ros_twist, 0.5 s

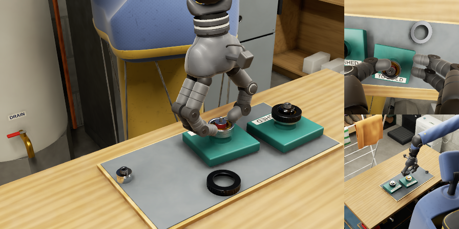R 668 -53 82, 12 7 -99, 36 -93 -2, 41, tips 0 -33 159, 15 31 160, -15 31 160. Camera 1311 -288 494, -85 19 -49, 23 97 -3

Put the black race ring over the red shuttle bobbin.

twist: {linear: {x: 0.114, y: -0.043, z: -0.033}, angular: {x: 0.17, y: -0.64, z: -0.17}}
gripper: {position: 0.059}
thumb: {thumb_x: 0.000, thumb_y: -0.021, thumb_z: 0.018}
index: {index_x: 0.000, index_y: 0.022, index_z: 0.018}
middle: {middle_x: 0.000, middle_y: 0.024, middle_z: 0.019}
